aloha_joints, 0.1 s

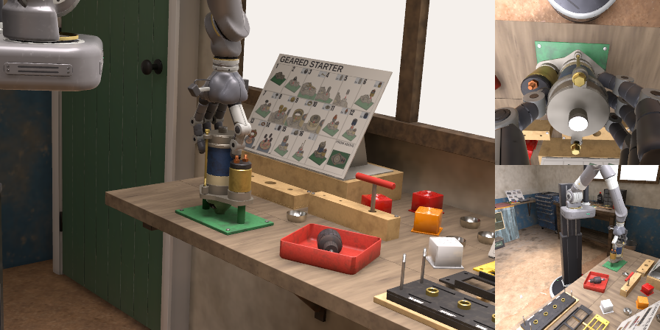R joints -20 41 16 119 -34 26 -70, 439 258 974, 1 1 -100, -52 86 0, 74, tips 0 -49 176, 30 37 178, 0 49 178, -30 37 178. Torso joints 946. Base. Camera 200 -1597 1382, 15 96 -23, 99 -15 5
[-0.353, 0.716, 0.275, 2.083, -0.589, 0.451, -1.221, 0.49, 0.000, -0.049, 0.176, 0.030, 0.037, 0.178, 0.000, 0.049, 0.178, -0.030, 0.037, 0.178, 0.946, 0.000, 0.000, 0.000]

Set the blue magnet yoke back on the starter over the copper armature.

[-0.352, 0.704, 0.283, 2.085, -0.590, 0.467, -1.231, 0.52, 0.000, -0.052, 0.176, 0.030, 0.045, 0.178, 0.000, 0.055, 0.178, -0.030, 0.045, 0.178, 0.946, 0.000, 0.000, 0.001]
